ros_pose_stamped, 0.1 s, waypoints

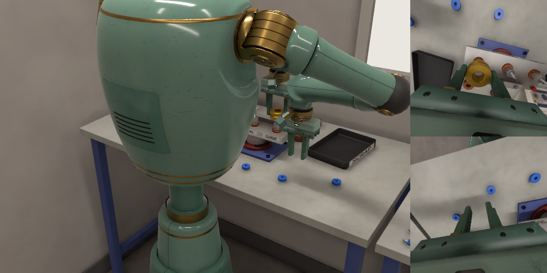R 297 -196 111, 0 0 -100, 0 100 0, 32. L 424 -53 161, -1 0 -100, 0 100 0, 51. Base. Camera -816 -722 798, 70 55 -46, 61 -79 -3
right_pose: {position: {x: 0.2973, y: -0.1955, z: 0.1106}, orientation: {x: 0.002, y: -1.000, z: 0.000, w: 0.002}}
right_gripper: {position: 0.0315}
left_pose: {position: {x: 0.4236, y: -0.0529, z: 0.1607}, orientation: {x: -0.002, y: -1.000, z: 0.001, w: 0.003}}
left_gripper: {position: 0.0515}
base: {forward: 0.0000, left: 0.0000, turn_left: 0.000}

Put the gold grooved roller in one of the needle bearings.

right_pose: {position: {x: 0.2970, y: -0.1953, z: 0.1107}, orientation: {x: 0.002, y: -1.000, z: 0.000, w: 0.003}}
left_pose: {position: {x: 0.4225, y: -0.0531, z: 0.1398}, orientation: {x: 0.003, y: -1.000, z: 0.001, w: -0.002}}
left_gripper: {position: 0.0413}
base: {forward: 0.0002, left: -0.0002, turn_left: 0.000}
